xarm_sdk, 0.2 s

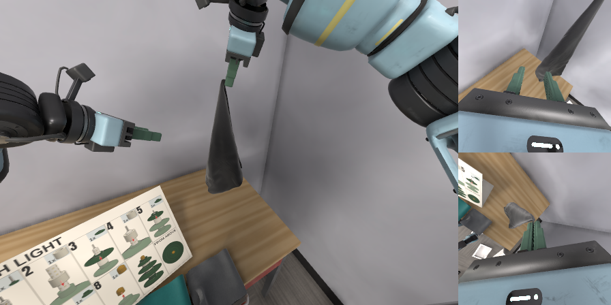R 539 -52 1383, 45 18 -87, 89 -16 43, 2. L 466 154 1276, 69 -49 -54, -58 -81 0, 40. Base. Head -6 34. Camera 114 -9 1451, 82 -8 -57, -10 -100 0
right.set_servo_cartesian([538.6, -52.2, 1382.8, 154.0, -13.7, 86.3])
right.set_gripper_position(12)
left.set_servo_cartesian([466.2, 153.8, 1276.2, 179.8, -57.5, -35.4])
left.set_gripper_position(307)
base.move(0.0, 0.0, 0.0)
head.move(-5.7, 34.4)

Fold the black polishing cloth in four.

right.set_servo_cartesian([535.7, -50.8, 1384.8, 155.6, -16.2, 79.9])
right.set_gripper_position(3)
left.set_servo_cartesian([466.2, 153.9, 1276.2, 179.8, -57.5, -35.4])
base.move(-0.1, 0.0, 0.0)
